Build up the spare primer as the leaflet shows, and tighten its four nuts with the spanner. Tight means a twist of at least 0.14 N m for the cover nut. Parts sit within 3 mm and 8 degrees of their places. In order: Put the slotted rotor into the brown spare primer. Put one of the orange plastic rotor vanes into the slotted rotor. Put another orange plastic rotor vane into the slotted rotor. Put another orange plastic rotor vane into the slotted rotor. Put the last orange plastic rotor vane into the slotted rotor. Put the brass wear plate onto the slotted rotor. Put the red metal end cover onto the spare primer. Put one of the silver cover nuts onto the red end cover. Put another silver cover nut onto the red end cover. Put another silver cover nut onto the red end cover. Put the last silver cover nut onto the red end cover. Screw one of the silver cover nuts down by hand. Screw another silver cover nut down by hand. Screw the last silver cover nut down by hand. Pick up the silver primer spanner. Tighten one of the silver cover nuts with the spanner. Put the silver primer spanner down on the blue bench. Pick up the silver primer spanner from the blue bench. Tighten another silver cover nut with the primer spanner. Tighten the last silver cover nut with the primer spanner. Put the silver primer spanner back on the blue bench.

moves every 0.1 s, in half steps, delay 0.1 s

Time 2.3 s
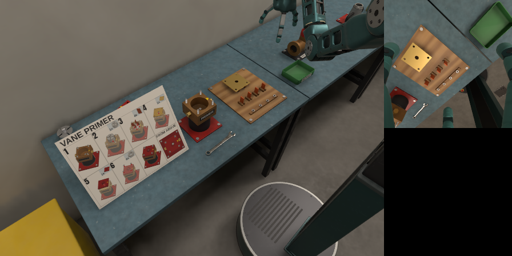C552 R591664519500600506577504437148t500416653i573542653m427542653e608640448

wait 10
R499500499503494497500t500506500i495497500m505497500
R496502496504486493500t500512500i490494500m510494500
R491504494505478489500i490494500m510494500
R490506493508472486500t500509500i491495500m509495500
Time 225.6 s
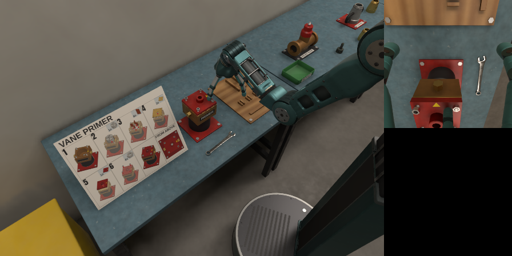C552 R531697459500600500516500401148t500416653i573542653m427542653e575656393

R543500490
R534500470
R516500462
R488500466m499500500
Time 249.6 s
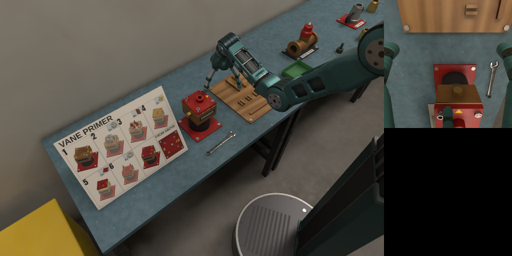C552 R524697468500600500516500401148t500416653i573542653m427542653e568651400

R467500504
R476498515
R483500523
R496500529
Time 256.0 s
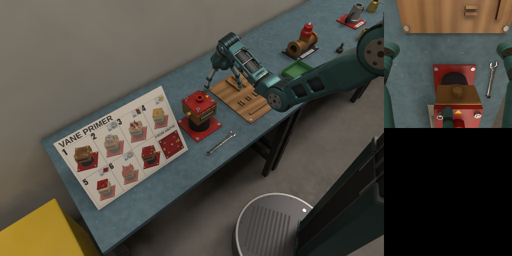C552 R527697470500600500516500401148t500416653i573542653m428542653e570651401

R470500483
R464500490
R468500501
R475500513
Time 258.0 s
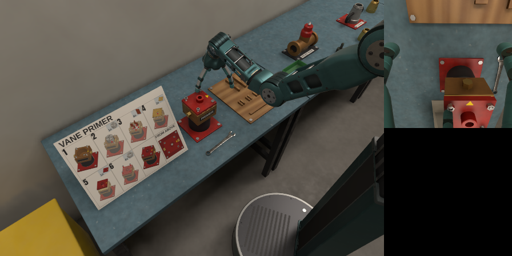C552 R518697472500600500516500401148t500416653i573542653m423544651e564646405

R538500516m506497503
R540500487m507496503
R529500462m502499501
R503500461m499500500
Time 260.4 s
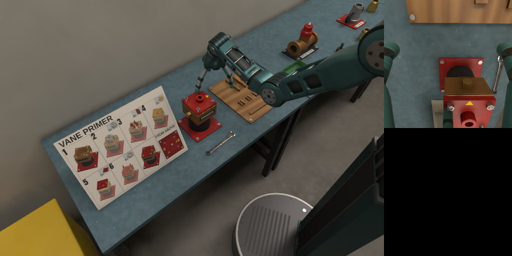C552 R519697473500600500516500401148t500416653i573542653m423544651e564646405

R540500515
R540500487m505497502
R527500462m502499501
R501500461
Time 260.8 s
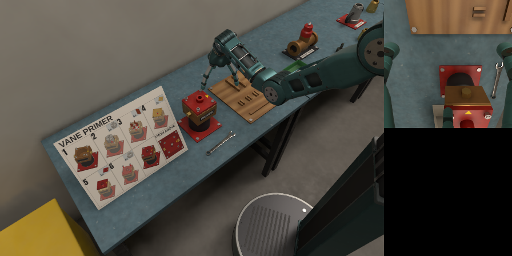C552 R526697472500600500516500401148t500416653i573542653m428542653e569650402

R476500475m499501500
R464500490
R467500504
R476500515
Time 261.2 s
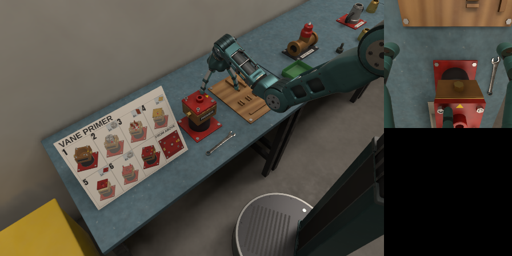C552 R521697467500600500516500401148t500416653i573542653m427542653e566649401

R483498523
R496500529
R509500531m504498501
R526500525
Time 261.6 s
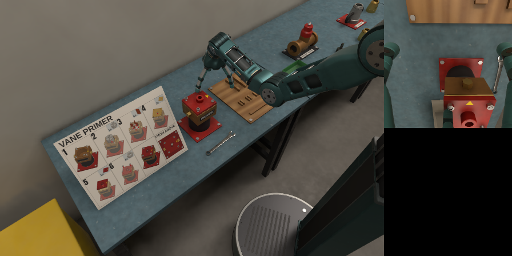C552 R518697472500600500516500401148t500416653i573542653m424544651e564646405

R539500513m506497502
R538500488
R527500462m501500501
R501500461m499501500
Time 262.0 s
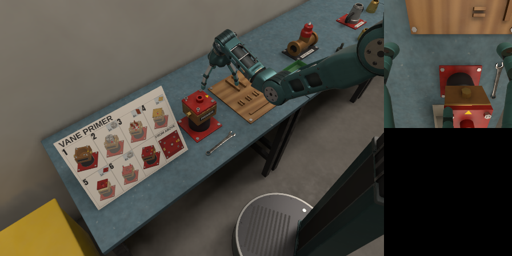C552 R526697472500600500516500401148t500416653i573542653m429541653e569650402

R475500473
R464500490
R469502503
R478500515
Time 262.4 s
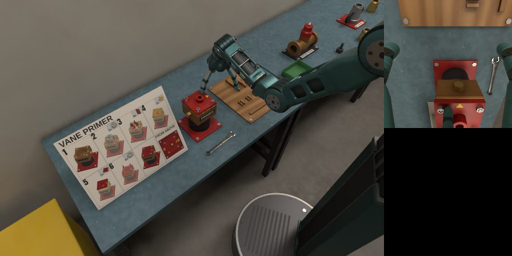C552 R521697467500600500516500401148t500416653i573542653m427542653e566650401

R483498523
R494500530
R509500531
R526500525m505497502
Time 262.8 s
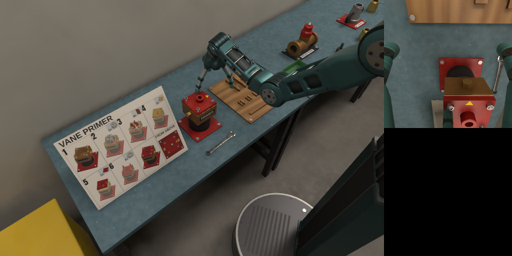C552 R518697472500600500516500401148t500416653i573542653m424544651e564646405

R538500516
R540502487m505497502
R531500463m501499500
R516500468m499501500
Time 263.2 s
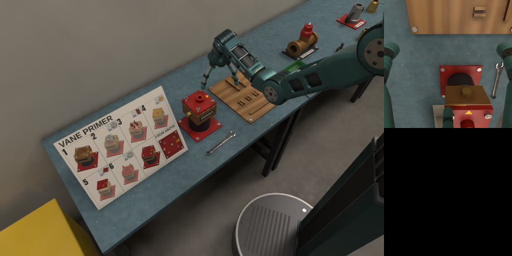C552 R526697472500600500516500401148t500416653i573542653m429541653e569650402

hold
hold
hold
hold
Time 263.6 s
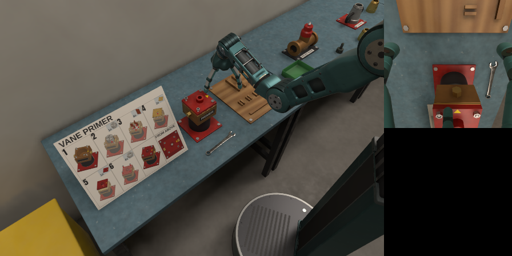C552 R527697470500600500516500401148t500416653i573542653m427542653e570651401

hold
R486498490
R471498485
R465500492
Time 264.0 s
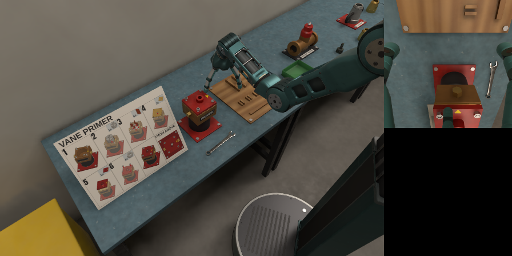C552 R525697469500600500516500401148t500416653i573542653m427542653e568651401

R468500501
R475498513
R482498526
R495500532m502499500
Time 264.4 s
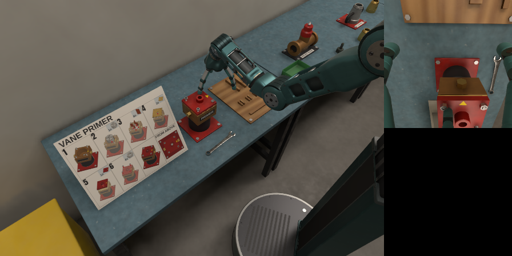C552 R519697469500600500517500401148t500416653i573542653m424544651e564648403

R509502531m504498501
R526500525m505497502
R539500513m505497502
R538500486
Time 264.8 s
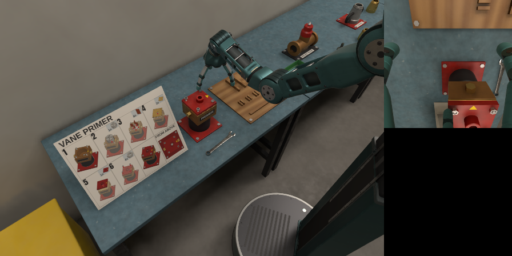C552 R522697475500600500516500401148t500416653i573542653m427542652e566647406

R527500462m500500501
R501500461m499501500
R475500473
R464500490
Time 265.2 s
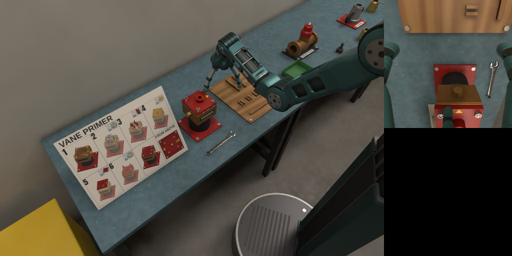C552 R525697469500600500516500401148t500416653i573542653m427542653e568651401

R467500504
R476498515
R484498525
R496500529
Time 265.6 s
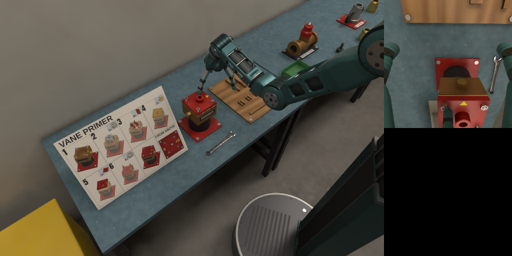C552 R519697469500600500517500401148t500416653i573542653m424544651e564648403

R508500529
R526500525m505497502
R538502516m506497502
R538502486
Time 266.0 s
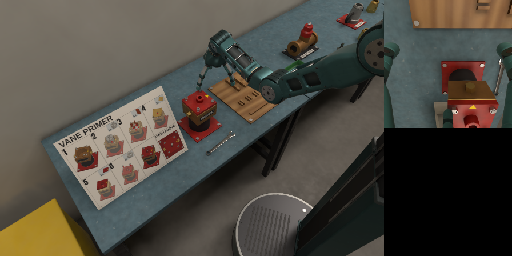C552 R522697475500600500516500401148t500416653i573542653m426543652e566647406

R527498462m501500500
R501498461m499501500
R475500473
R464502490
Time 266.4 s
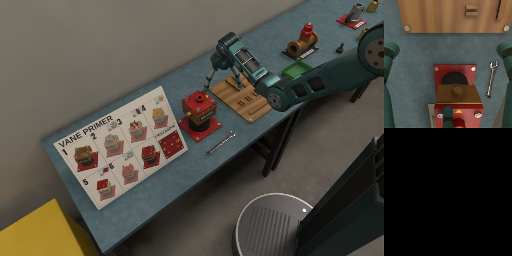C552 R525697469500600500516500401148t500416653i573542653m428542653e568651401

R467502504
R476498515
R484498525
R496500529
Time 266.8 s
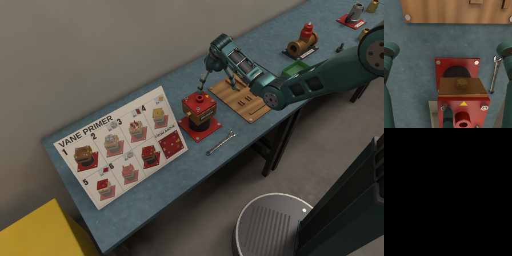C552 R519697469500600500517500401148t500416653i573542653m424544651e564648403

R508500529
R526500525m505497502
R538500516m506497503
R538500488m505497502
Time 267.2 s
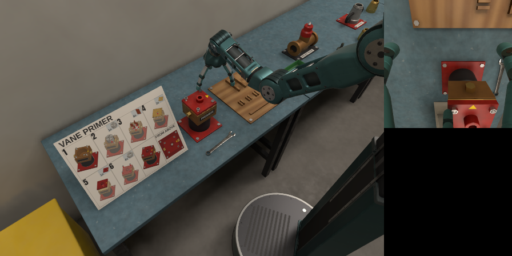C552 R522697475500600500516500401148t500416653i573542653m426543652e566647406

R527500462m501500500
R501500461m499501499
R475500473
R464500490
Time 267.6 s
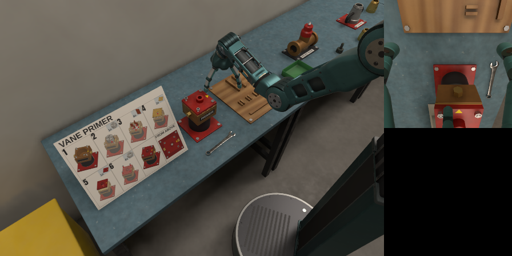C552 R525697469500600500516500401148t500416653i573542653m428541653e568651401

R467500504
R476500515
R484498525
R496498529
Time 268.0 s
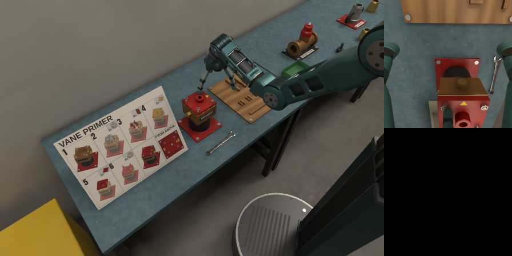C552 R519697469500600500517500401148t500416653i573542653m425544651e564648403

R508500529m504498502
R526502525
R537502514m505497503
R536500487
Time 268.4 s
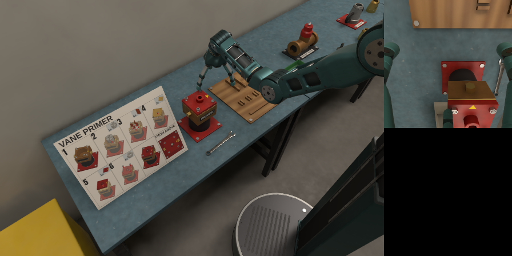C552 R523697475500600500516500401148t500416653i573542653m427542652e566647406

R527498462m501500500
R501500461
R475500473m499501499
R464500490
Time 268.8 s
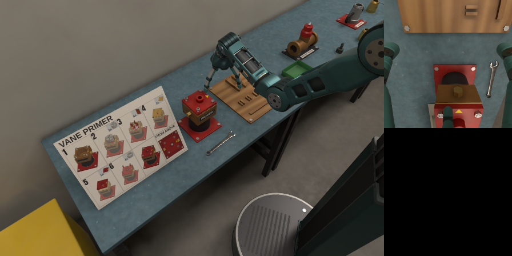C552 R524697468500600500516500401148t500416653i573542653m428542653e568651401

R467500504
R476500515
R484498525
R496500529
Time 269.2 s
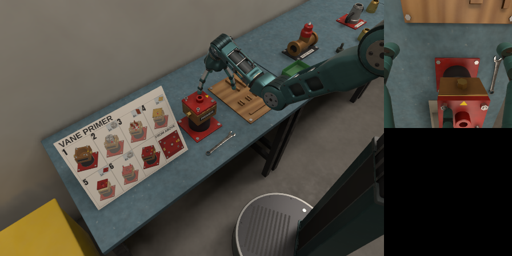C552 R519697469500600500517500401148t500416653i573542653m425544651e564648403

R508500529
R526502525m504498503
R537500514m505497503
R538500486
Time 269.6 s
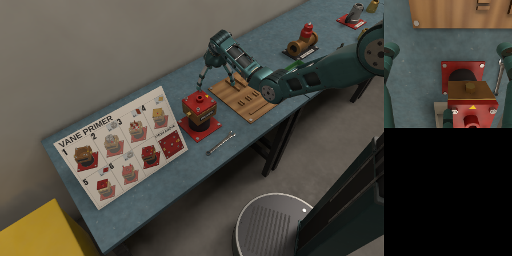C552 R522697475500600500516500401148t500416653i573542653m426543652e566647406

R527500462m501499500
R501500461m499500499
R475500473
R465500492
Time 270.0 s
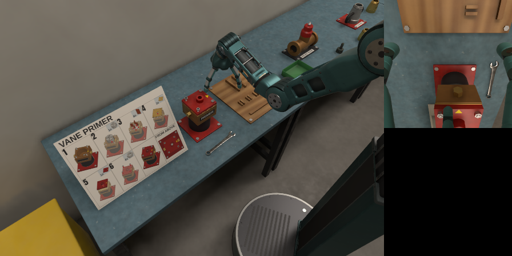C552 R525697468500600500516500401148t500416653i573542653m428542653e568651400

R467500504
R476498515
R482498526
R496500529
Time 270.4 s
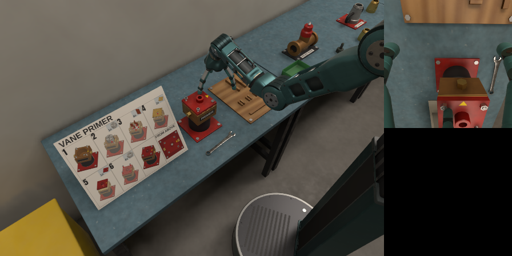C552 R519697470500600500517500401148t500416653i573542653m424544651e564648403

R508502529
R524502525m504497502
R537500514m505497503
R538498486m504498502
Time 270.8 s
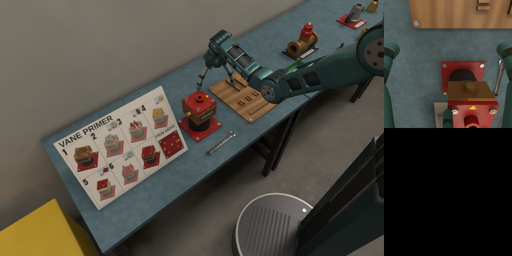C552 R522697475500600499516499401148t500416653i573542653m426543652e566647406

R529498464m501500501
R515500471m499500500
R504500488m499501499
hold
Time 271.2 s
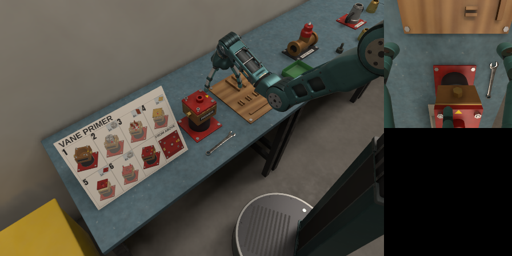C552 R527697470500600500516500401148t500416653i573542653m428542653e570651401

hold
hold
hold
R484500491
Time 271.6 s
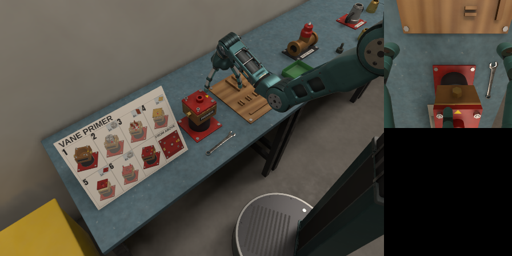C552 R527697470500600500516500401148t500416653i573542653m427542652e570651401

R468502484
R464502490
R468500501
R475498513
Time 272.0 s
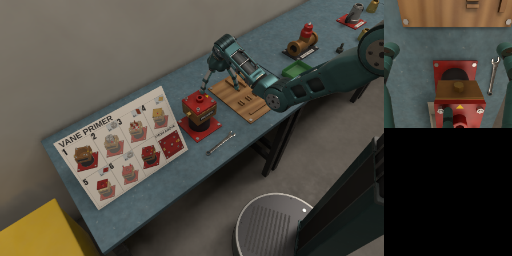C552 R521697467501600499517499401148t500416653i573542653m427542652e566649401

R482498526
R495500532
R508502529m503498502
R525502523m504498502
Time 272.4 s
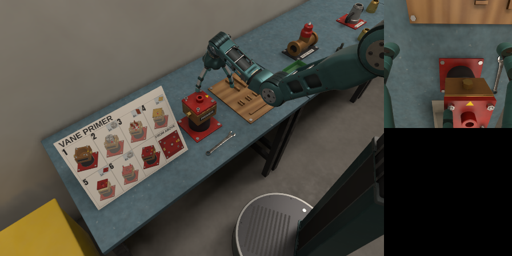C552 R519697472500600500516500401148t500416653i573542653m424544651e564646405

R539500513
R538498486m503498502
R527500462m501499501
R496500461m499500500
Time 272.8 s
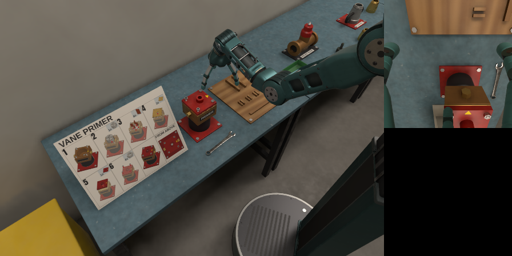C552 R526697472500600500516500401148t500416653i573542653m428542653e569650402

R471500472
R464500490
R470500505
R478500515
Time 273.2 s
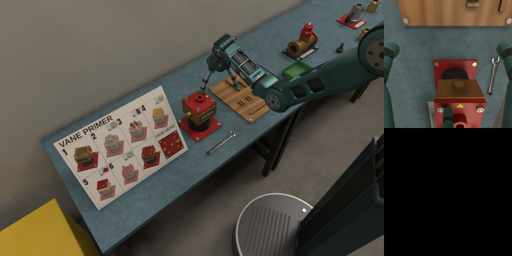C552 R521697467500600500516499401148t500416653i573542653m427542653e566649401

R482500521
R488500526m502499500
R495500527m503498501
R510500528m503498501
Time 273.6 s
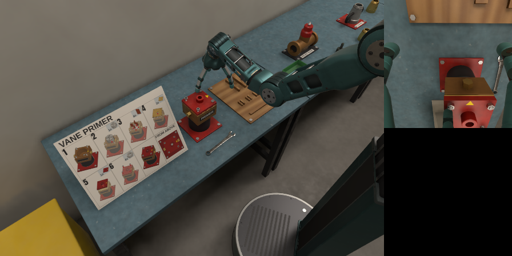C552 R518697472500600500516500401148t500416653i573542653m426543652e563646405

R524500525m501499500
R537500508
R543500489m499500500
R533500473
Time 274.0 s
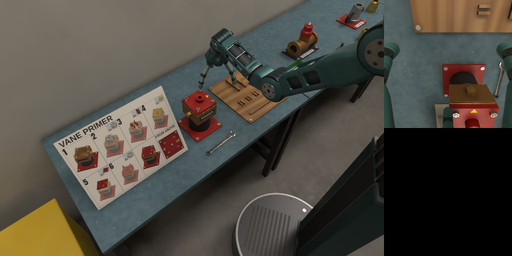C552 R524697475500600500516500401148t500416653i573542653m428542652e567648405

R515500465
R487500464
R469500473
R464500490
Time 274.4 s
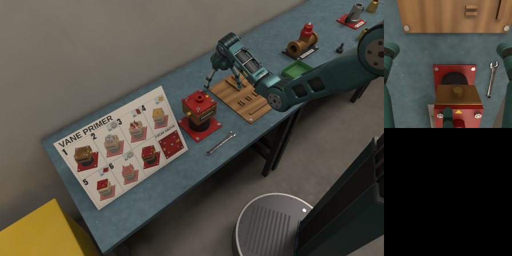C552 R525697468500600500516500401148t500416653i573542653m427542652e568651400

R470500505
R478500515
R482500521
R490500525
